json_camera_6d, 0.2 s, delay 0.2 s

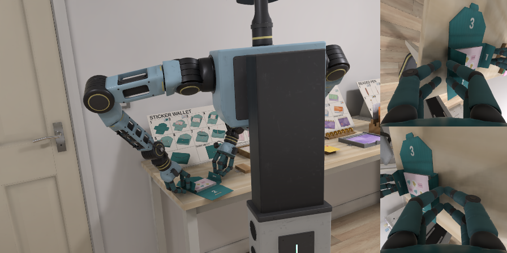R 130 201 1401, -35 93 -14, 70 36 62, 0, tips 19 -6 132, 19 7 132, -19 7 132, -19 -7 131. L -30 246 1278, 49 71 51, 61 -69 38, 7, tips 19 12 131, 19 -12 131, -19 -12 131, -19 12 131. Base. Camera 1350, -8 -97 -22
{"right": {"position": [0.130, 0.201, 1.401], "rotation": [-0.622, -0.122, 0.773, 0.699, 0.359, 0.619], "gripper": 0.000, "thumb": [0.019, -0.006, 0.132], "index": [0.019, 0.007, 0.132], "middle": [-0.019, 0.007, 0.132], "ring": [-0.019, -0.007, 0.131]}, "left": {"position": [-0.030, 0.246, 1.278], "rotation": [-0.623, -0.125, 0.772, 0.613, -0.690, 0.384], "gripper": 0.007, "thumb": [0.019, 0.012, 0.131], "index": [0.019, -0.012, 0.131], "middle": [-0.019, -0.012, 0.131], "ring": [-0.019, 0.012, 0.131]}, "base": [0.000, 0.000, 0.000]}

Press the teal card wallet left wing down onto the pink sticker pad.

{"right": {"position": [0.129, 0.207, 1.400], "rotation": [-0.622, -0.123, 0.773, 0.699, 0.358, 0.619], "gripper": 0.000, "thumb": [0.019, -0.009, 0.131], "index": [0.019, 0.008, 0.131], "middle": [-0.019, 0.008, 0.131], "ring": [-0.019, -0.009, 0.130]}, "left": {"position": [-0.027, 0.249, 1.280], "rotation": [-0.623, -0.125, 0.772, 0.614, -0.690, 0.384], "gripper": 0.007, "thumb": [0.019, 0.012, 0.131], "index": [0.019, -0.012, 0.131], "middle": [-0.019, -0.012, 0.131], "ring": [-0.019, 0.012, 0.131]}, "base": [0.000, 0.000, 0.000]}
